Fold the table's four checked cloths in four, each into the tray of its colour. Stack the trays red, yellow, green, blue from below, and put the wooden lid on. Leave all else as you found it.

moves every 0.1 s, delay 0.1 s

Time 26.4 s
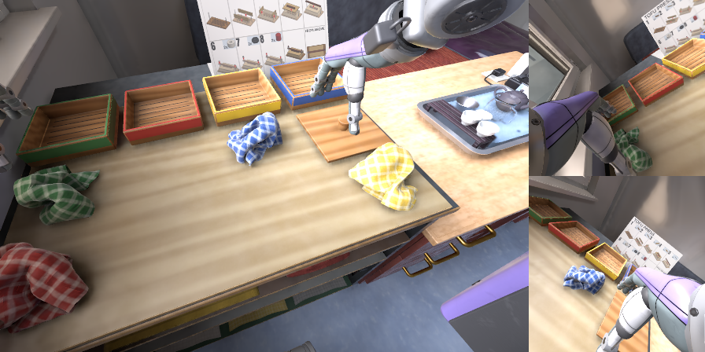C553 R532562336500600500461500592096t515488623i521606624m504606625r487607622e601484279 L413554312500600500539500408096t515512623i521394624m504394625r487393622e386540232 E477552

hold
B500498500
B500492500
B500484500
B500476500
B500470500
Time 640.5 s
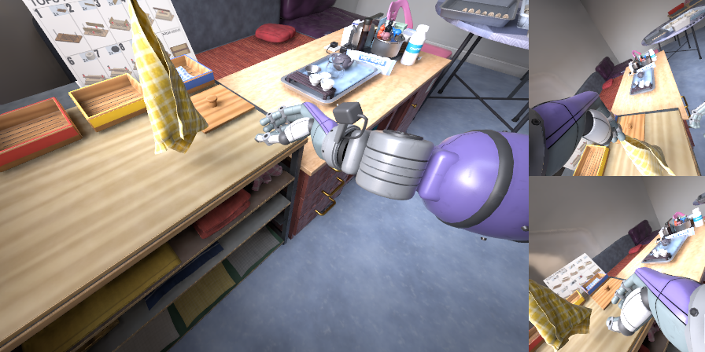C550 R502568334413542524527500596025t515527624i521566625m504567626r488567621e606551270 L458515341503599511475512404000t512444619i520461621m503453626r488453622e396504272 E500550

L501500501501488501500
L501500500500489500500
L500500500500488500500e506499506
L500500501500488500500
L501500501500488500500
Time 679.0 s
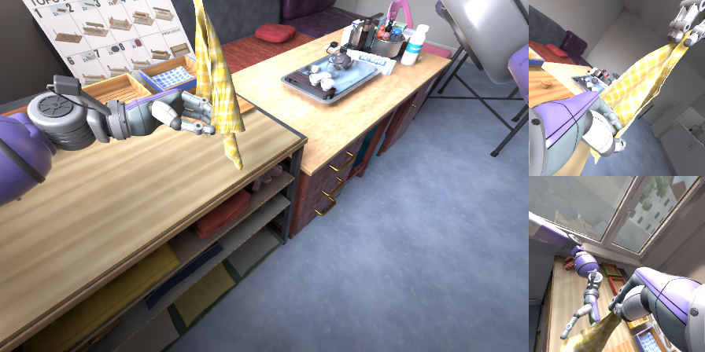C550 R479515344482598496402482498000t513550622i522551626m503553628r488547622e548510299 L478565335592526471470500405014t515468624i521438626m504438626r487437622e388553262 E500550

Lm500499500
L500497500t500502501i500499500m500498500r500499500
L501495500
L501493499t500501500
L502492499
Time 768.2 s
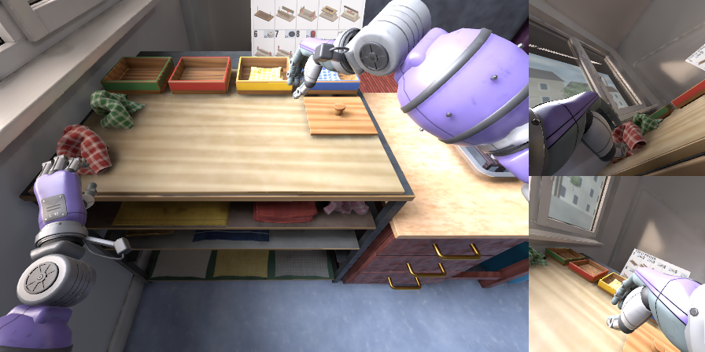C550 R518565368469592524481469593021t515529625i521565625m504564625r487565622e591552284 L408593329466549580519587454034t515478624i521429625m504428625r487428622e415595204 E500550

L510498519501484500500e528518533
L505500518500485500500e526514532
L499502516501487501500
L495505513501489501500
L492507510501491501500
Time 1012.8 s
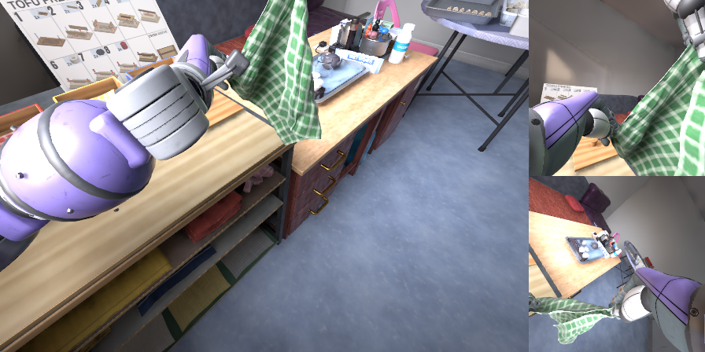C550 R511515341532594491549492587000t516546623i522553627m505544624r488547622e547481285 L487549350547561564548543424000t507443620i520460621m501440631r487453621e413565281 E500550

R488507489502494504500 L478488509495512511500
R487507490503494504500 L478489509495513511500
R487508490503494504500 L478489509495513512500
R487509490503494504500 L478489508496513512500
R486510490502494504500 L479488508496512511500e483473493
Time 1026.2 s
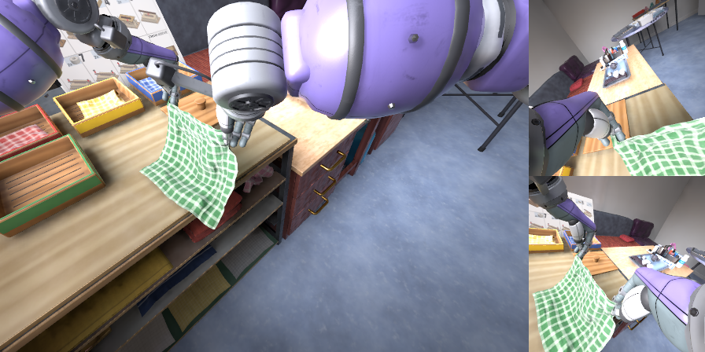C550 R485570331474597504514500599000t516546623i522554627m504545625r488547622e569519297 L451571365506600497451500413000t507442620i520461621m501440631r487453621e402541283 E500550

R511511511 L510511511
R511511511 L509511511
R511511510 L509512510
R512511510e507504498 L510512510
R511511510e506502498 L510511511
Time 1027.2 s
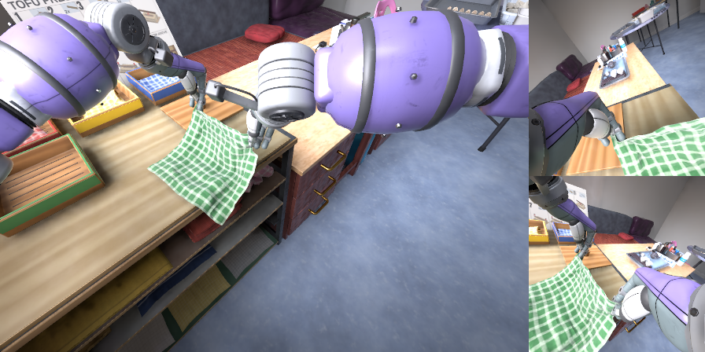C550 R495581341474597504514500599000t516546623i522554627m504545625r488547622e577525295 L462581375506600497451500413000t507442620i520461621m501440631r487453621e415545291 E500550

R504504503 L503503504
L501501502
hold
L499500500500500500500
L499500500
hold
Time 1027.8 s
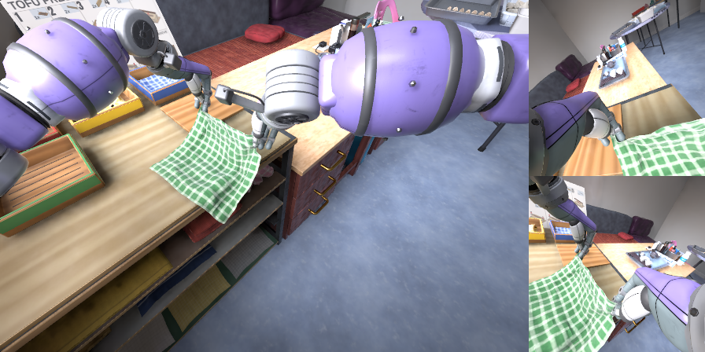C550 R497583343474597504514500599000t516546623i522554627m504545625r488547622e578526295 L464584377506600497451500413000t507442620i520461621m501440631r487453621e417546292 E500550

hold
hold
hold
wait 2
R499500498500501500500 L497499497
R497500495501501500500 L494499494501500499500
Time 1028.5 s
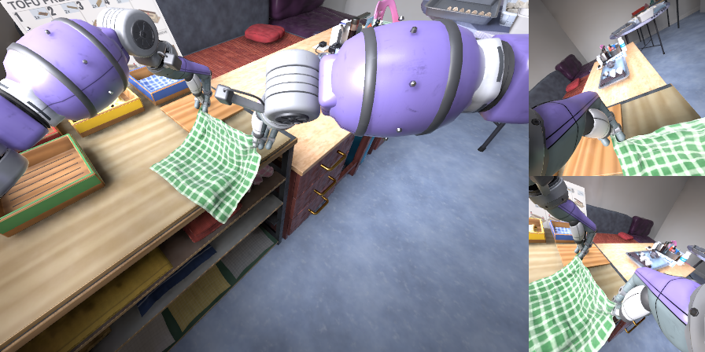C550 R497583343474597504514500599000t516546623i522554627m504545624r488547622e578526295 L464584377506600497451500413000t507442620i520461621m501440631r487453621e417546292 E500550

R494500492502501500500 L490499490502500498500
R492500490503502500500 L488499487503500498500
R492500489504502500500 L487499486503500498500
R492500488504502500500 L487499486503500497500
R492500489503502499500 L488500485503500497500
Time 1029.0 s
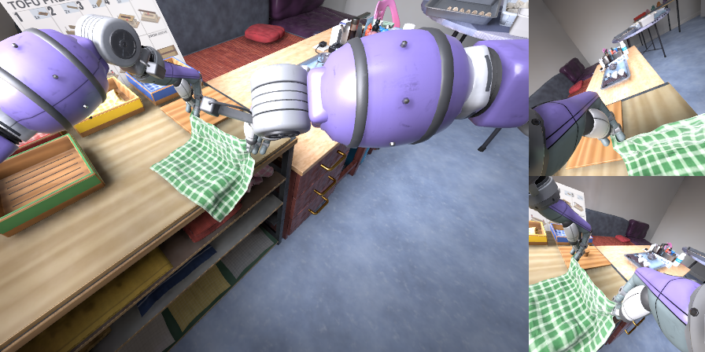C550 R494583339475596509517495598000t516546623i522554627m504545624r488547622e576527296 L459583371509600501451505413000t507442620i520461621m501440631r487453621e409548286 E500550

R492500489503502499500 L488500485503499497500e479501483
R492501489504502499500e490498503 L487501485503499498500
R492502488504501499500 L488502485503500498500
R491503489504501499500 L488503485504500498500
R491505488504501500500 L488505486504500497500
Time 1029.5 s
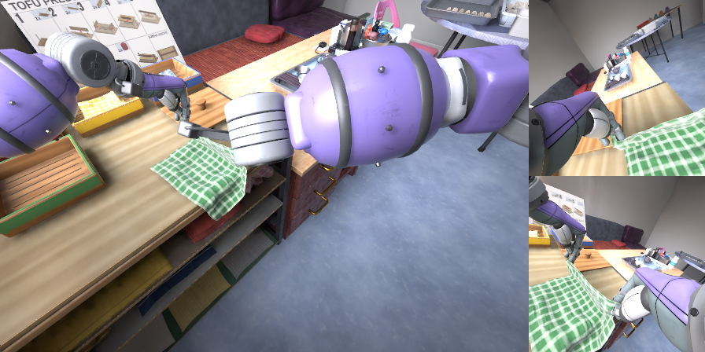C550 R489584334477596516519488597000t516546623i522554627m504544624r488547622e570527298 L453584364513599507452512413000t507442620i520461621m501440631r487453621e399549277 E500550

R492506488505502500500 L487506485504500497500
R492506489505502499500 L487506485504500498500
R492506490504501499500 L488506486504500498500
R492507490504501499500 L488507486504500497500
R493508489505501499500e484505503 L488508486504500497500
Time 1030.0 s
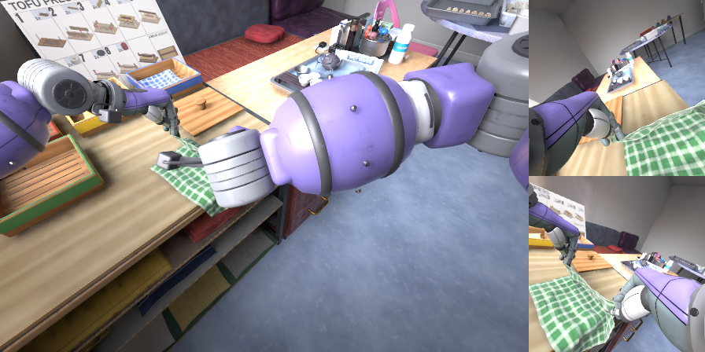C550 R485587328478595524522480596000t516546623i522554627m504545624r488547622e564530299 L448587357518597514453521414000t507442620i520460621m501440631r487453621e391551267 E500550

R493509489506501500500 L489509486505499497500
R493510490505501500500 L489510487505499497500
R493511490505502499500 L489510488505500498500
R494512492505502499500 L490512489504500498500
R494514492505501499500 L491514490504500498500
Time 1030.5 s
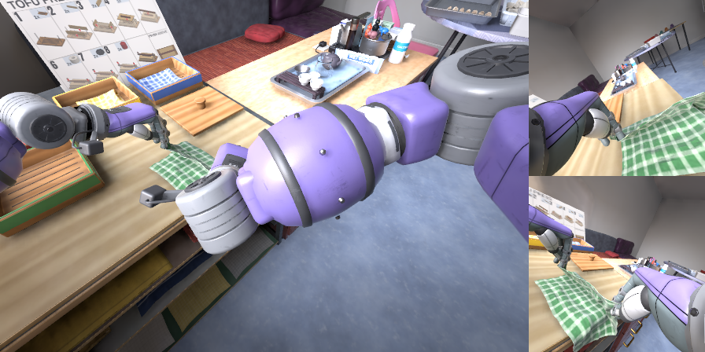C550 R481591323480592534524471593000t516546623i522554627m504544624r488547622e556534300 L442591351522595522455530416000t507442620i520460621m501440631r487453621e384551257 E500550

R495514493504501499500 L493515491504500497500
R496515494504501499500e486510499 L494516492504500498500i499512492
R498513496503501500500e489506499 L495513494503499499500
R499511497502501500500e493507499 L496510496502500499500
L498506498501500499500i499511493
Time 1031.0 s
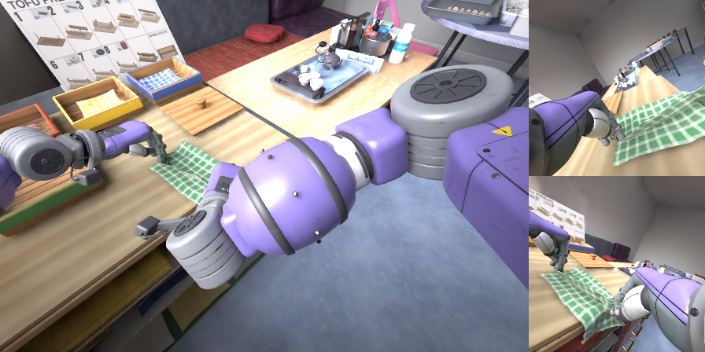C550 R479598321482590540525465590000t516546623i522554627m504544624r488547622e548539300 L440598347525593528457537417000t507442620i520461620m501440631r487453621e382551250 E500550

R501502500501500500500
R501500500 L499500500
hold
hold
hold
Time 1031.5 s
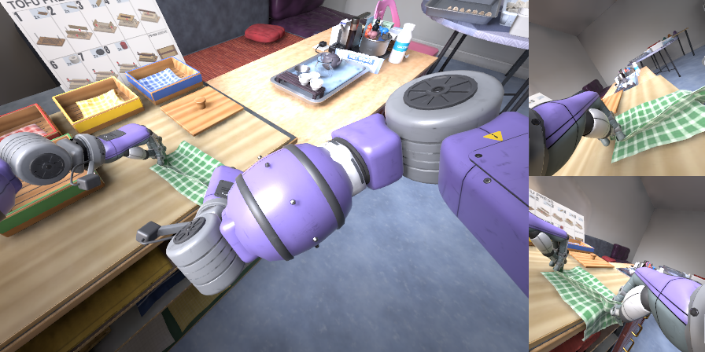C550 R478599320482589541525464590000t516546623i522554627m504544624r488547622e548541300 L439599347526592529457537418000t507442620i520461620m501440631r487453621e381551250 E500550

hold
hold
hold
hold
hold
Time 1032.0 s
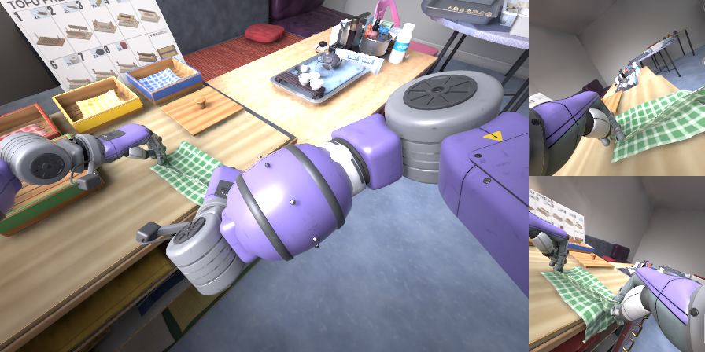C550 R478599320482589541525464590000t516546623i522554627m504544624r488547622e548541300 L439599347526592529457537418000t507442620i520461620m501440631r487453621e381551250 E500550

hold
hold
hold
hold
hold
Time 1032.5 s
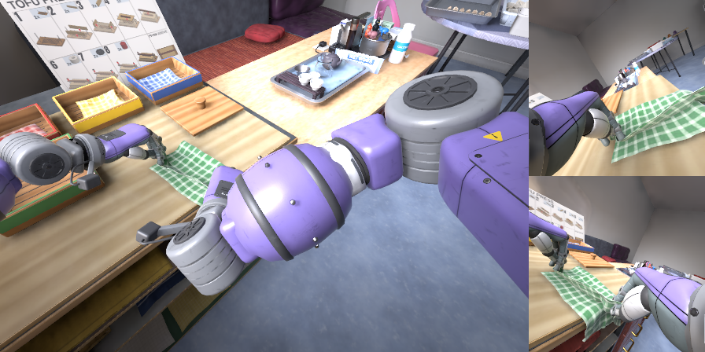C550 R478599320482589541525464590000t516546623i522554627m504544624r488547622e547541300 L439599347526592529457537418000t507442620i520461620m501440631r487453621e381551249 E500550

hold
hold
Lm504526487
Rt504532480i496475487m501494495r500502500 Lt512476485i499507496m504523488r500498500
Rt501512493i498490495m500505499r499508500 Lt509497497i500494502m502509494r500491501
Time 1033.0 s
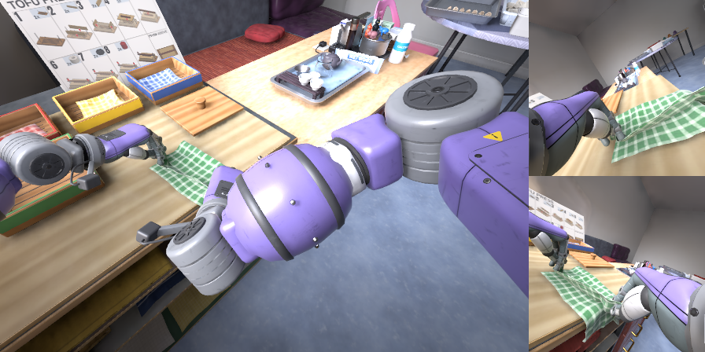C550 R478599320482589541525464590000t516546623i522554627m504544624r488547622e548541300 L439599347526592529457537418000t508442620i520461620m502440631r487453621e381551249 E500550

Rt499490500i499507500m500513501r500512500 Lt506521504i501480505m501499495r500487501
Rt498483501i498510499m499517501r500516501 Lt505528505i501477505m501495497r500485500
Rt498480502i498509498m500518502r500511500 Lt506533506i501476504m501496496r500489500
Rm500512501 Lt508533505i501475504m501498496
Rt500495501i500502500m500504501 Lt505517502i500488501m500500497
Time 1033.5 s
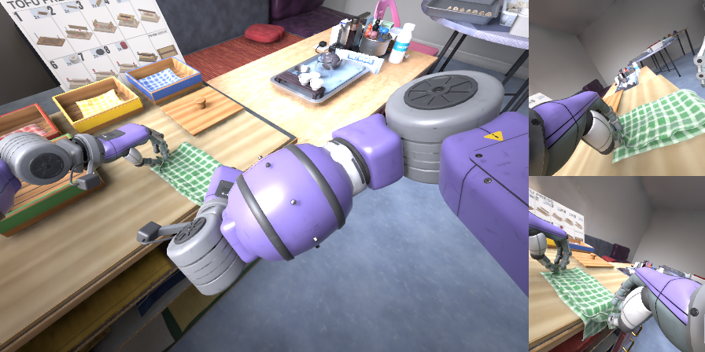C550 R479599320482589541525464590019t515530624i521564625m504563625r487564622e548541300 L439599347525592529457537418016t514467624i521438625m504434627r487436622e381551249 E500550

Rt501500500i500499500 Lt501501500i500499500m500501499
Rm500498500 Lt498494500i500505500m500501501
Rt500502500i500499500
hold
hold
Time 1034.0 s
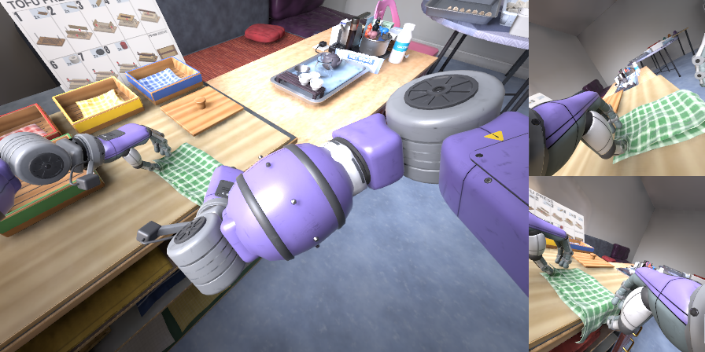C550 R479599320482589541525464590021t515529624i521564625m504565626r487565622e548541300 L439599347525592529457537418021t515472624i521435625m504436625r487435622e381551249 E500550

Lt500499500
hold
L498501497
R501499500 L495501495
R501496499 L492501492
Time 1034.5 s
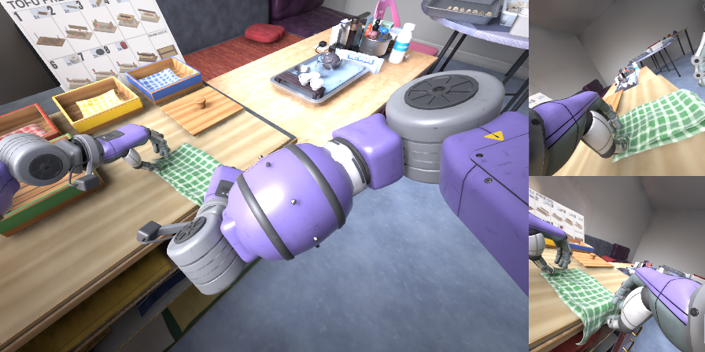C550 R479599320482589541525464590020t515530624i521564625m504564626r487565622e548541300 L439600346525592529457537418020t515471624i521435625m504436625r487435622e381551249 E500550

R501494498 L491500491
R501493498 L491500490
R500493498 L492499491
R497491496 L492495492
R495489493 L493491493
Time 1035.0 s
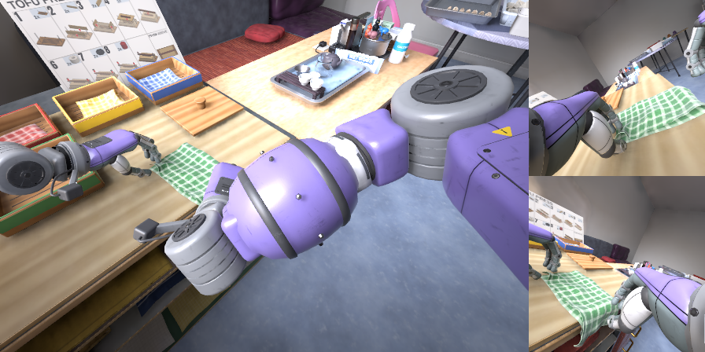C550 R479596320482589541525464590020t515530624i521564625m504564626r487565622e548539300 L434599342525592529457537418020t515471624i521435625m504436625r487435622e379547245 E500550

R494488492 L494489494
R494489493e491493500 L496488495
R495489495 L497488497
R495489496 L498488498
R496490496 L498487498
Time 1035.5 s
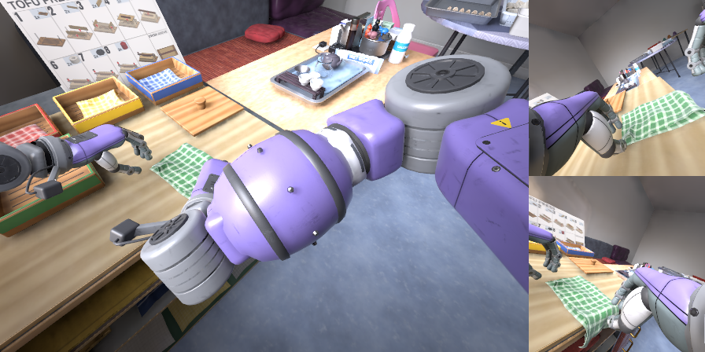C550 R476590316482589541525464590020t515530624i521564625m504564626r487565622e545537300 L432594339525592529457537418020t515471624i521435625m504436625r487435622e377543241 E500550

R496491496 L498486498
R497491496 L499485499
R497491497 L499486499
R498493499 L500488500
R498495499 L500491500
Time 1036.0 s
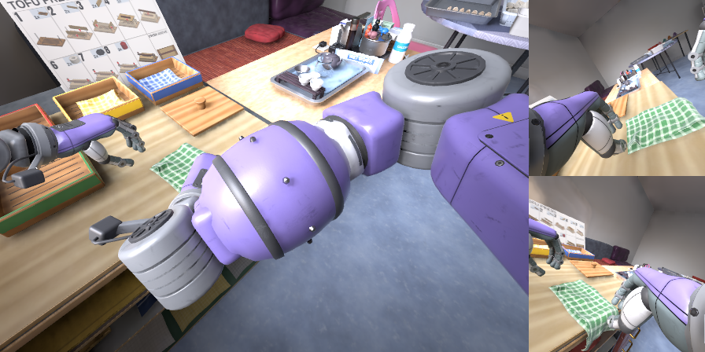C550 R474585314482589541525464590020t515530624i521564625m504564626r487565622e544535301 L431586339525592529457537418020t515471624i521435625m504436625r487435622e376540240 E500550

hold
R500499500 L500498500
hold
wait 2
B500497504
B501493510
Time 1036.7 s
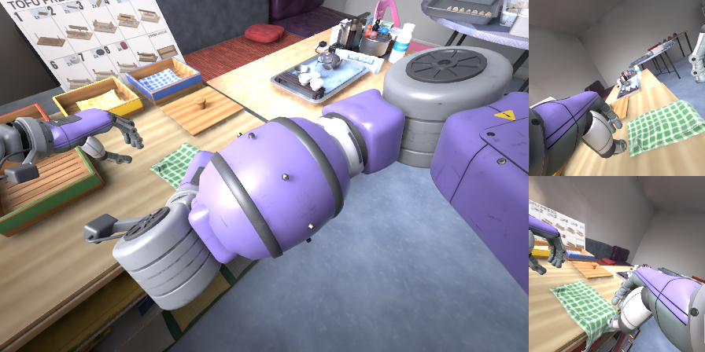C550 R474585314482589541525464590020t515530624i521564625m504564626r487565622e543535301 L431585339526592529457537418020t515471624i521435625m504436625r487435622e376539239 E500550

B502489517
B502485523
B502481529
B503476536
B504473541
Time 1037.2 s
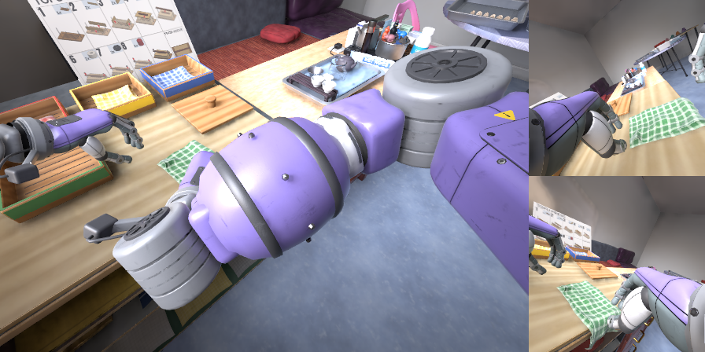C550 R474585314482589541525464590020t515530624i521564625m504564626r487565622e544535300 L431585339526592529457537418020t515471624i521435625m504436625r487435622e376539239 E500550

B505470546
B505467551
B505465554
B506463557
B506462558
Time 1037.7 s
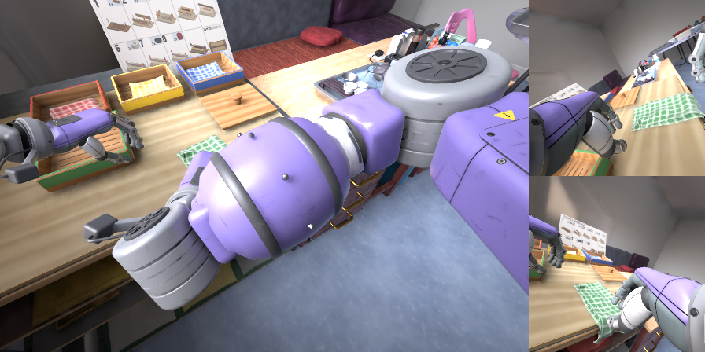C550 R474584314482589541525464590020t515530624i521564625m504564626r487565622e543535300 L431585339526592529457537418020t515471624i521435625m504436625r487435622e375539242 E500550

B506460560
B506460560
B506461559
B507462559
B506463558
